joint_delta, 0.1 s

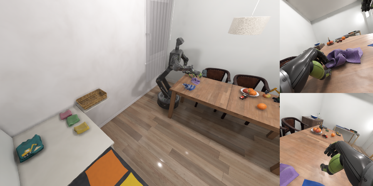R joints 81 75 -103 132 11 -51 107, 468 -241 962, 37 28 -88, 92 -21 32, 37, tips 15 21 124, 21 73 125, 4 73 125, -13 74 122, -28 75 110. L joints 35 45 -102 109 -62 -63 134, 391 86 775, 57 -41 -71, -78 1 -63, 22, tips 15 -28 124, 21 -65 125, 4 -66 125, -12 -67 122, -28 -68 109. Torso joints 437. Base. Camera 353 -2049 1774, -39 71 -58, 89 46 -4

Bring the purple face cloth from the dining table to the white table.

R500500500500500500500501t500500500i500500500m500500500r500500500l500500500 L501500501501502501498498t500497500i500501500m500499500r500506500l500506500
